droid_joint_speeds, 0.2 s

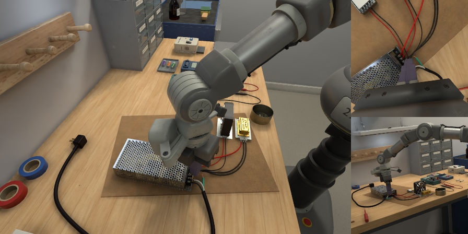R joints 15 74 1 48 1 63 -37, 656 -150 941, -8 6 -100, -38 92 9, 0. Torso joints 266. Camera 835 38 1360, -39 -61 -69, -84 55 -1

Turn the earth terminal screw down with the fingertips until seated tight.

[0.04, 0.05, 0.17, -0.12, -0.34, 0.09, -1.19, 1.00, 0.000]
